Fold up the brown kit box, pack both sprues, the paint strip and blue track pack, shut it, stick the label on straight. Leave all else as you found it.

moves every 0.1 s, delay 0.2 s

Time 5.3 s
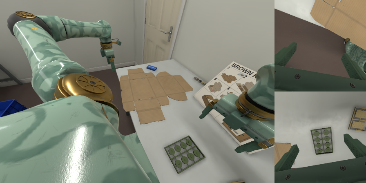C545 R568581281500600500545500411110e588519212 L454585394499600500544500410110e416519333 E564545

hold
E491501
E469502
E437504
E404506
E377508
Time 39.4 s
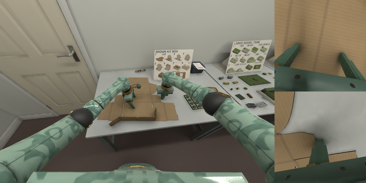C549 R549651362500600500600500500000e575575298 L493650351532595500499500400095e441591289 E500549

R495492500
R495491500
R493489500
R492487501
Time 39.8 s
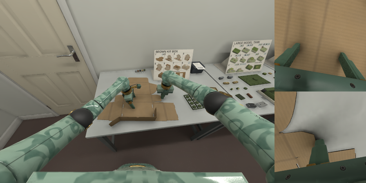C549 R549648362500600500600500500000e576575298 L493650351532595500499500400095e441591289 E500549

R490486501
R488486501
R485486501
R482487501
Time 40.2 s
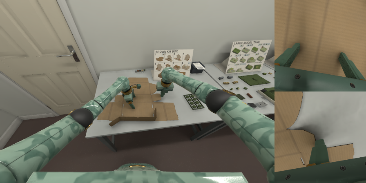C549 R547642362501600499600499500000e577573299 L493650351532595500499500400095e441591289 E500549

R480489501500500501500
R478492501
R477495501500500503500
R476499501500500506500
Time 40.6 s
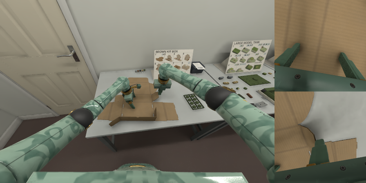C549 R540635362500600499600500500000e576570301 L493650351532595500499500400095e441591289 E500549

R475503502500500507500
R475507502500500507500
R476512502500500507500
R477514501500500507500
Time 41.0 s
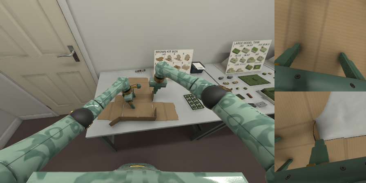C549 R530633362492600500600508500000e572569302 L494650351532595500499500400095e442591289 E500549

R478514501500500507500
R480517501500500508500
R483519501500500508500
R488519501500500506500
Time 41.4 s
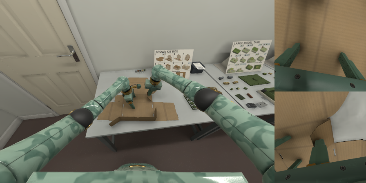C549 R520639362482598499598518500000e567572301 L494650351532595500499500400095e441591289 E500549

R492517501500500504500
R496513499500500503500
R500505490
R503498479
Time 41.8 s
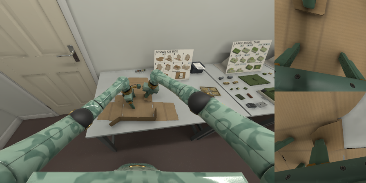C549 R515647362473596499596527500000e561576300 L494650351532595500499500400095e441591289 E500549

R504497472500500499500e539507491
R504497473
R502498483
hold
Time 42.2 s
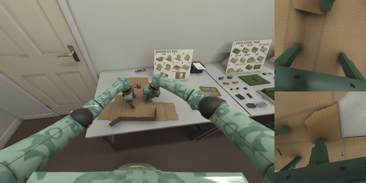C549 R517646352474596500596526500000e573579297 L493650351532595500499500400095e441591289 E500549

hold
R500501501
hold
hold
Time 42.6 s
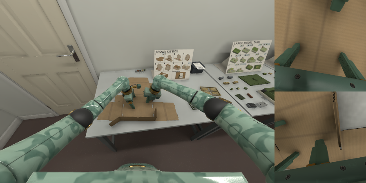C549 R517645349473596500596527500000e578580295 L494650351532595500499500400095e441591289 E500549

hold
hold
L498506497
R500500500500498500510 L496495496500500502484
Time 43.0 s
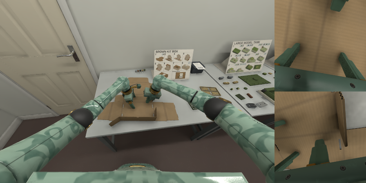C549 R517645349473596500596527500000e577580295 L494650351532595500499500400095e441591289 E500549

R499497495503488500508 L488480491500500503500
R498494489507477501514 L478467486501500504471
R498493485509471501500 L468462481501500506500
R497493484509469501513 L462461477499499508477
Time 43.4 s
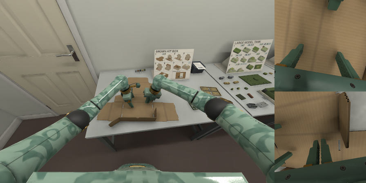C549 R517644347473596499596527513006e578580294 L490644347529596500499500400064e438592287 E500549

R497494485509468501500 L462465471499499509500
R496495486509468501517 L467473465499500509486
R494497487509467501500 L476484453499500509500
R491500489509468501518 L486496444499500510493
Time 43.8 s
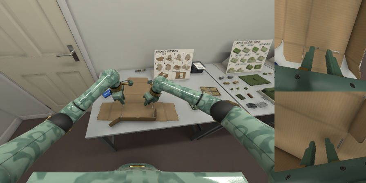C549 R516642342472596500581524553024e583581292 L476630338519598501501501400028e421593284 E500549

R490502490509468501500 L491503440498501510500
R490502490510468502517 L495508442498501509495e482498490
R490502490510469502500 L503522453498500506500e497511485
R491504491509471501513 L510536466499500504500e509523479
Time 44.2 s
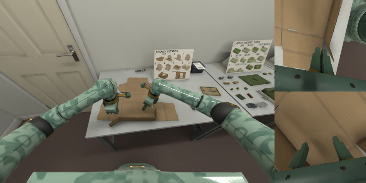C549 R512641336471596500539512591073e584582291 L469627313503600502500502400000e406590279 E500549

R493508494506479501500 L510541480e512526477
R496512496503488501507 L506538491e510522478
R498513498502495500500 L502532497e507516482
R500512499 L501525499e504511486
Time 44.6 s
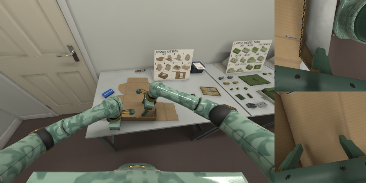C549 R508644333469595499503502600096e583584290 L472642300498600500500500400000e408598271 E500549

R500507499 L500513499e502506492
hold
L500500500
hold
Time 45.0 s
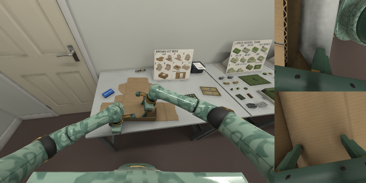C549 R508648333469595500500500600096e582586288 L472650300499600500500500400000e411603265 E500549

hold
hold
R501499499
hold
R500499499
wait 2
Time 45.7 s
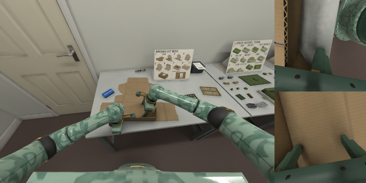C549 R508648333469595500500500600096e582586288 L472650300499600501500501400000e410603265 E500549

hold
R500503499
R500506499
R500506499
R500506499
R500508499
